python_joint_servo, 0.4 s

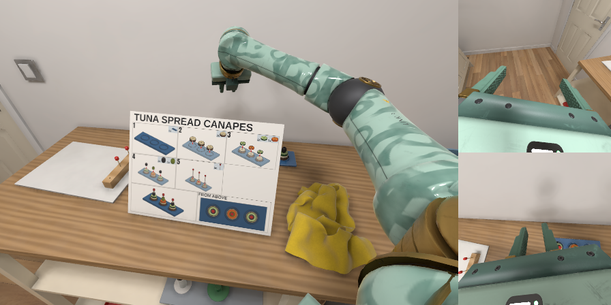R joints 93 53 -74 73 77 -89 -103, 665 -478 271, 59 -35 -73, -51 -86 1, 29. L joints 141 9 91 140 -25 -112 75, 280 572 325, 82 39 -43, 37 -92 -12, 110. Torso joints 364. Base. Head -38 38. Camera 124 -55 534, 62 -49 -61, -62 -78 0
right.servo_j([1.618, 0.917, -1.284, 1.280, 1.340, -1.555, -1.797])
right.gripper.move(0.029)
left.servo_j([2.455, 0.152, 1.586, 2.442, -0.432, -1.948, 1.311])
left.gripper.move(0.110)
torso.move(0.364)
base.move(0.000, 0.000, 0.000)
head.move(-0.671, 0.660)

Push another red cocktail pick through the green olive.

right.servo_j([1.618, 0.914, -1.284, 1.275, 1.339, -1.554, -1.798])
left.servo_j([2.453, 0.151, 1.589, 2.441, -0.431, -1.946, 1.312])
base.move(0.046, 0.064, -0.001)
